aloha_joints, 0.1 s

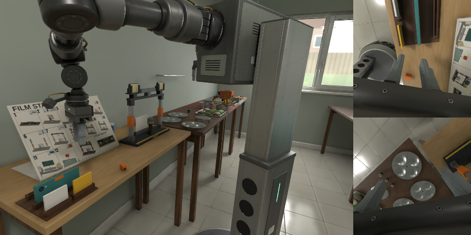R joints 116 30 -115 99 -75 20 156, 543 -250 370, 0 0 -100, 0 100 0, 110. L joints 96 102 -117 116 -71 -10 20, 232 591 179, 0 0 -100, 99 12 0, 31. Torso joints 857. Camera -455 720 417, 77 -60 -23, -61 -79 4
[1.671, 1.787, -2.043, 2.031, -1.244, -0.181, 0.342, 0.28, 2.017, 0.524, -2.014, 1.724, -1.305, 0.347, 2.731, 1.00, 0.857]

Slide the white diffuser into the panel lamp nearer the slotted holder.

[1.634, 1.868, -2.109, 1.911, -1.117, -0.173, 0.262, 0.28, 2.016, 0.524, -2.014, 1.724, -1.305, 0.347, 2.731, 1.00, 0.857]
